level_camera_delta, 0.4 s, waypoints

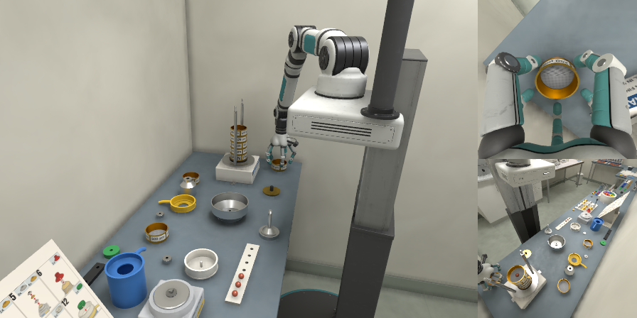R 215 700 1561, 0 100 -1, -97 0 23, 92, tips 0 -54 147, 51 -17 147, 32 44 147, -32 44 147, -51 -17 147. Base. Camera 749, 0 41 91, 100 -1 0

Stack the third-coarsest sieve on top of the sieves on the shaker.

R500518500500500500485t500508500i492502500m495494500r505494500l508502500 B500500500
